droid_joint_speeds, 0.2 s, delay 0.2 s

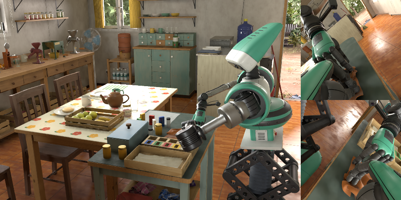R joints 65 77 -81 122 105 -52 -62, 345 -190 821, 0 0 -100, -5 100 0, 41, tips 15 18 124, 24 75 125, 7 75 125, -10 40 66, -22 39 60. L joints 67 37 -92 113 78 -27 -21, 342 -95 813, 0 -31 -95, -3 95 -31, 0, tips 15 -48 122, 24 -47 125, 6 -48 124, -10 -43 56, -22 -42 51. Torso joints 240. Base. Camera -79 1595 1594, 38 -88 -29, -92 -39 -2

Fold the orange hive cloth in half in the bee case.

[0.00, 0.00, 0.00, -0.01, 0.00, 0.00, -0.01, 0.56, 0.000, 0.000, 0.000, 0.000, 0.000, 0.000, 0.000, 0.000, 0.000, 0.000, 0.000, 0.000, 0.000, 0.000, 0.000, 0.00, 0.00, 0.00, 0.00, 0.00, 0.00, 0.00, 1.00, 0.000, 0.000, 0.000, 0.000, 0.000, 0.000, 0.000, 0.000, 0.000, 0.000, 0.000, 0.000, 0.000, 0.000, 0.000, 0.000, 0.000, 0.000, 0.00]
